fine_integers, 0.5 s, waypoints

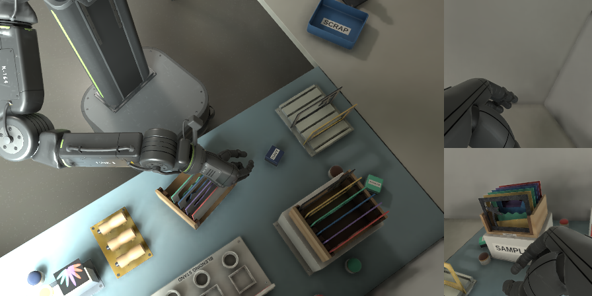R 619 -123 152, 13 78 -61, 98 -19 -3, 3, tips 13 28 104, 13 51 105, 6 36 63, -8 34 55, -17 33 50. L 512 260 414, 83 -24 -50, -29 -96 -2, 81, tips 13 10 103, 18 -89 104, 3 -89 105, -11 -90 102, -24 -88 86. Base. Camera 789 -379 1030, -24 26 -94, 75 66 -1
61892,-12347,15179,-18562,-15082,-8806,280,1316,2828,10420,1304,5092,10501,568,3644,6259,-806,3391,5531,-1748,3268,5025,51176,26037,41414,25900,-4000,14941,8060,1263,1031,10331,1775,-8899,10427,332,-8948,10526,-1057,-9013,10209,-2365,-8790,8573,0,0,0

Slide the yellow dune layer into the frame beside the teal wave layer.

67363,1165,13756,-19379,-14571,-8933,285,1315,2837,10419,1283,5095,10498,566,3646,6270,-808,3364,5489,-1725,3271,5037,51180,26116,41398,25884,-4012,14955,8060,1263,1028,10332,1775,-8899,10427,332,-8947,10526,-1057,-9014,10208,-2365,-8789,8573,3,5,1
